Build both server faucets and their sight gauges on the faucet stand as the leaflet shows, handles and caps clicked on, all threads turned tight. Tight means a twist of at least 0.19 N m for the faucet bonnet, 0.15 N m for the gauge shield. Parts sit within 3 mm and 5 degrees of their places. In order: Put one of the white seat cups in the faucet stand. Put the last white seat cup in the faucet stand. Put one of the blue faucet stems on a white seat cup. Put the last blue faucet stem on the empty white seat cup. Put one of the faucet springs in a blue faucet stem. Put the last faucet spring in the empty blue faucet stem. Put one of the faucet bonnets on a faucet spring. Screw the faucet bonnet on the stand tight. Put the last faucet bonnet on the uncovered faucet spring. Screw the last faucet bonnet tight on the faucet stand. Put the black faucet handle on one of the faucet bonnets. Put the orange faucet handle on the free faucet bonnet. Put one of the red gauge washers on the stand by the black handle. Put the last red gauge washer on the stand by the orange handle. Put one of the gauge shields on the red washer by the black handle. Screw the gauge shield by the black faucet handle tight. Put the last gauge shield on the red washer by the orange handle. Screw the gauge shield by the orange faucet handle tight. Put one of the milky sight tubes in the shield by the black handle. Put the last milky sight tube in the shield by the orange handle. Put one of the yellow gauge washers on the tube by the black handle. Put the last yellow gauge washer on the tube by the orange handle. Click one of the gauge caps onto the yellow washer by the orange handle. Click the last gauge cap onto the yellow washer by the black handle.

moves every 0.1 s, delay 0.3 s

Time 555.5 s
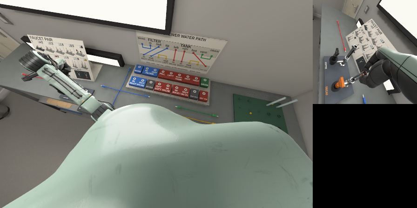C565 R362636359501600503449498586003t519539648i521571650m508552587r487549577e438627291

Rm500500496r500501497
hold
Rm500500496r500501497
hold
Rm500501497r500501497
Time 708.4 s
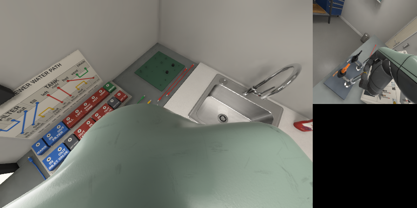C565 R328635138500600500448500415000t523540629i525567631m508553581r486550573e414597203

Rt500497500i500502500
Rt500493500i499506500
Ri499506500
Rt500498500
Rt500502500i500503500m500500503r500499502
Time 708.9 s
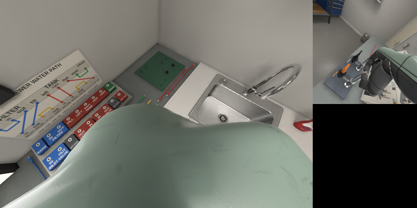C565 R328635138500600500448500415002t523539629i525568631m508553581r486550573e414597203

R500496500t500504500i500501500m500500505r500499505
R500490500m500500506r500499505
R501485502m500500505r500500504
R504485506
R504489507
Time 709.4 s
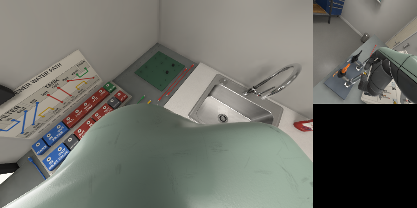C565 R328635138500600500448500415008t523536629i524575631m508553584r487549575e414597203

R502495504r500500501
hold
hold
hold
R500501503
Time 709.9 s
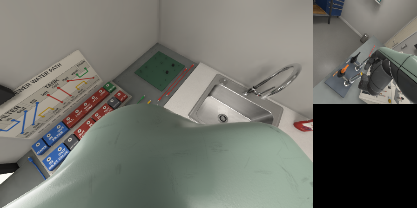C565 R329629140500600500448500415007t523538629i524575631m508553589r487549579e414598204

R499501505
R499502506
R499502505
R499501504
hold
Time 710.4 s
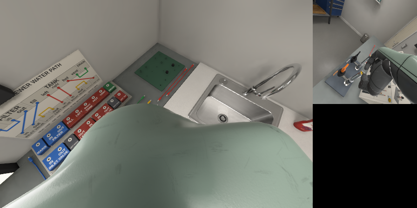C565 R329629141500600500448500415006t523538629i524575631m508553589r487549580e414598205

hold
hold
R501500500500505500500
R502500500500510500500
R503500500500514500500
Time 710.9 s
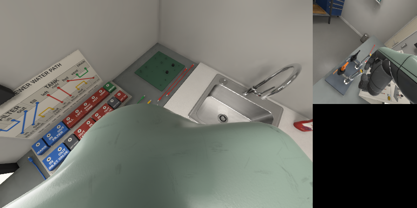C565 R328630142500600500448500415006t523538629i524575631m508553589r487549580e414598206

R503500499500517500500
R503500499500518500500
R503500499501518500500
R502500499501519500500
R503500498500519500500
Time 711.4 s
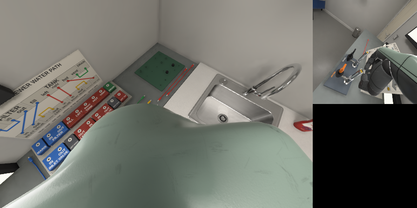C565 R329630142500600499429500429006t523538629i524575631m508553589r487549580e417604204

R503500498500519500500
R503500498501519500500
R502500499501519500500
R502500498500519500500
R502500498500518500500
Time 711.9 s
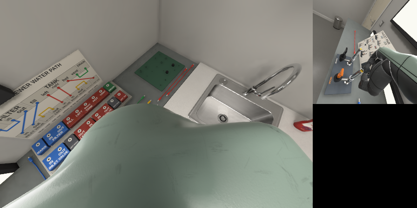C565 R330630141501600499409500460006t523538629i524575631m508553589r487549580e422608199

R502500497501517500500
R501499498501516501500
R502499498501514501500
R501500499500512500500
R501500499500509500500
